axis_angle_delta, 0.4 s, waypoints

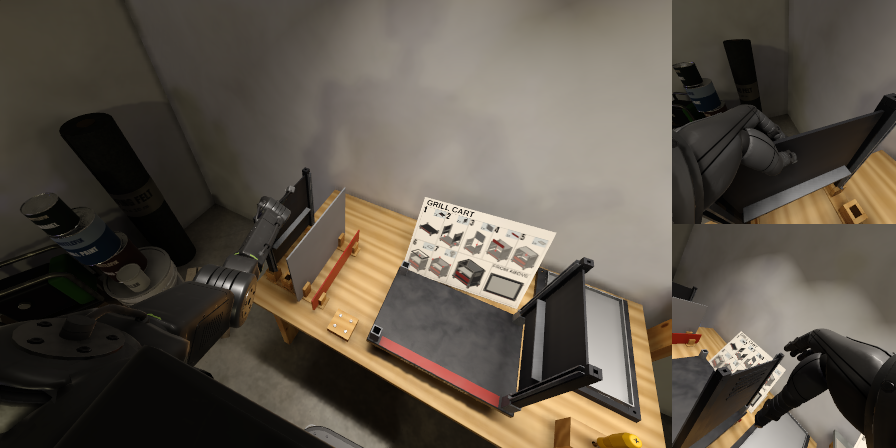R 401 -422 503, 39 35 -85, 82 29 49, 81, tips 13 -10 103, 18 89 104, 3 90 105, -11 90 102, -24 88 86. L 647 466 298, 63 -7 -77, -11 -99 0, 0, tips 13 -30 104, 17 -40 104, 3 -41 104, -11 -41 102, -24 -40 92. Base. Head 24 49. Camera 123 30 959, 60 27 -75, 40 -91 0

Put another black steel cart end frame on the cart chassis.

right position: 0.1 0.1 0.0; rotation: -0.88 0.48 -0.01 0.1; thumb: 0.0 0.0 0.0; index: 0.0 0.0 0.0; middle: 0.0 0.0 0.0; ring: 0.0 0.0 0.0; little: 0.0 0.0 0.0
left position: 0.1 0.0 2.0; rotation: -0.27 -0.80 0.54 1.2; thumb: 0.7 -4.1 -2.9; index: -0.2 2.3 -1.4; middle: 0.1 1.1 -0.7; ring: 0.2 0.8 -0.4; little: 0.2 0.2 -0.1
base: 0.0 0.0 0.0
head: -0.1 0.0
